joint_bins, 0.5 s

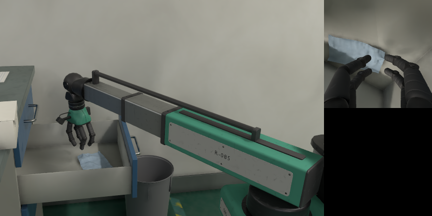R joints 53 154 184 -3 -92 -2, 528 -652 495, -7 0 -100, 62 -78 -4, 30, tips 18 -23 147, 18 23 147, -18 23 146, -18 -23 147. Torso joints 410. Camera 459 675 1180, -17 -91 -38, -99 16 4

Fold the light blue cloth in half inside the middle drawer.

132 121 121 137 134 58 61 128 128 128 128 128 128 128 128 128 128 128 128 128
